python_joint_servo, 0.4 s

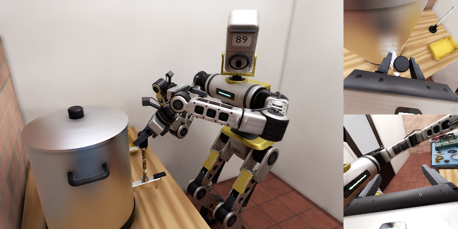R joints 34 -4 -3 127 -81 99 -15, 287 1 347, -28 96 -7, 96 28 -6, 110. L joints 99 35 -85 86 -90 56 9, 596 64 276, 50 -50 -71, -70 -71 0, 46. Torso joints 299. Base. Camera 933 767 702, -51 -76 -40, -83 56 0
right.servo_j([0.587, -0.064, -0.056, 2.216, -1.408, 1.723, -0.269])
right.gripper.move(0.110)
left.servo_j([1.720, 0.615, -1.490, 1.505, -1.564, 0.970, 0.151])
left.gripper.move(0.046)
torso.move(0.299)
base.move(0.000, 0.000, 0.000)

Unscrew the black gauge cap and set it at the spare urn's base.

right.servo_j([0.588, -0.064, -0.055, 2.216, -1.407, 1.724, -0.267])
left.servo_j([1.540, 0.460, -1.154, 1.081, -1.235, 1.348, -0.786])
